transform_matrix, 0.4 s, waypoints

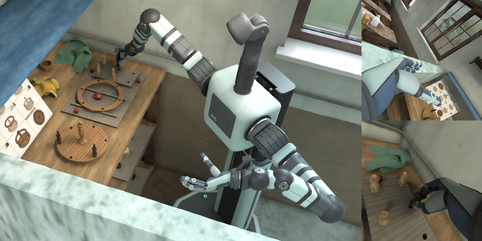R 169 -738 84, 32 -11 -94, -33 -94 0, 11, tips 13 27 104, 20 50 105, 6 50 106, -8 34 49. L 421 215 446, 34 -93 10, -92 -31 25, 81, tips 13 10 103, 18 -89 104, 3 -89 105, -11 -90 102. Base. Camera 1026 869 1553, -44 -54 -72, -83 55 9
right matrix: 0.888 -0.332 0.318 0.169 -0.314 -0.943 -0.109 -0.738 0.336 -0.003 -0.942 0.084; gripper: 0.011; thumb: 0.013 0.027 0.104; index: 0.020 0.050 0.105; middle: 0.006 0.050 0.106; ring: -0.008 0.034 0.049
left matrix: 0.202 -0.918 0.342 0.421 0.181 -0.308 -0.934 0.215 0.963 0.250 0.104 0.446; gripper: 0.081; thumb: 0.013 0.010 0.103; index: 0.018 -0.089 0.104; middle: 0.003 -0.089 0.105; ring: -0.011 -0.090 0.102
base: 0.000 0.000 0.000

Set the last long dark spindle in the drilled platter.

right matrix: 0.889 -0.330 0.317 0.169 -0.312 -0.944 -0.109 -0.738 0.335 -0.002 -0.942 0.090; gripper: 0.000; thumb: 0.014 0.041 0.100; index: 0.019 0.043 0.102; middle: 0.005 0.041 0.102; ring: -0.008 0.035 0.047
left matrix: 0.201 -0.918 0.342 0.421 0.181 -0.308 -0.934 0.216 0.963 0.250 0.104 0.446
